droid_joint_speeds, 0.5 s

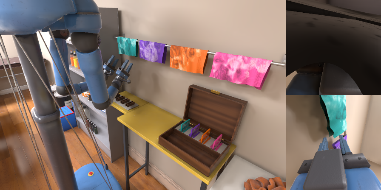R joints -48 10 77 -150 -64 41, 504 107 360, 66 6 75, -74 -7 66, 40. L joints 15 -13 102 -8 50 102, 489 297 359, 66 6 75, -74 -7 67, 40. Torso joints 795. Base. Camera -179 -928 693, 56 70 -44, 79 -62 1

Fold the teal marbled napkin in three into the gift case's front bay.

[0.09, 0.10, -0.14, -0.18, -0.10, 0.17, 0.58, -0.08, 0.20, -0.28, 0.13, 0.35, -0.14, 0.57, 0.000, 0.000, 0.000, 0.000]
